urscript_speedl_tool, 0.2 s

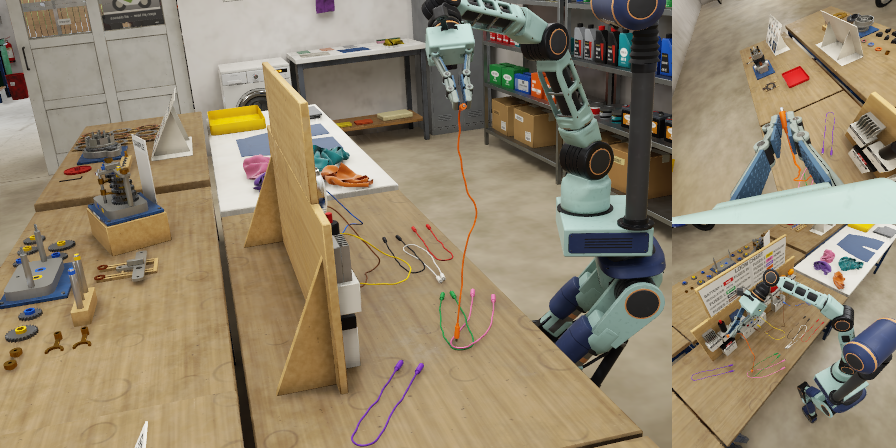R 225 280 1427, 1 60 -80, -100 0 0, 10. Base. Camera 855, -3 34 94, 100 10 0

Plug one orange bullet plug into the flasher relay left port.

speedl(in_tool([-0.078, 0.100, 0.042, -0.29, -0.27, 0.28]), a=5)
rq_move(255)
set_base([0.000, 0.000, 0.00])
